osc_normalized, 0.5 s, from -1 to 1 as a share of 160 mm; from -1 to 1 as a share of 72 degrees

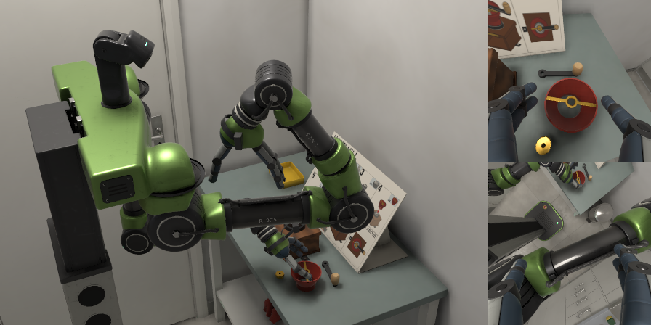R 245 -232 1384, 6 1 -100, 84 -54 4, 126, tips 0 -75 146, 12 74 147, -12 74 147. L 506 -16 865, 66 -21 -72, -29 -96 2, 97, tips 0 57 146, 12 -57 147, -12 -56 147. Base. Camera -143 -1225 2103, 30 79 -54, 92 -38 -4

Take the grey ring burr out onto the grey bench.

[0.000, 0.000, 0.000, 0.000, 0.000, 0.000, -1.00, 0.000, 0.000, 0.000, 0.000, 0.000, 0.000, 0.000, 0.000, 0.000, 0.080, 0.241, 0.237, -0.041, 0.147, 0.227, -0.44, 0.000, -0.011, 0.002, 0.000, 0.009, 0.001, 0.000, -0.005, 0.002, 0.000, 0.000, 0.000]
